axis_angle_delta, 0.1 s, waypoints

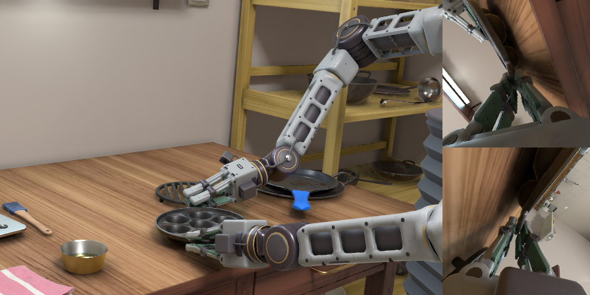R 599 -351 42, 91 29 -30, 18 35 92, 11. L 630 -107 41, 47 -83 -29, 0 33 -94, 8. Camera 881 1061 499, -22 -95 -23, -97 21 8

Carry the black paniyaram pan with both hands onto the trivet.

right position: 0.1 -0.1 2.9; rotation: -0.09 0.79 -0.60 3.8; gripper: 0.0
left position: 0.1 -0.1 2.9; rotation: 0.91 -0.08 0.41 1.0; gripper: 0.0
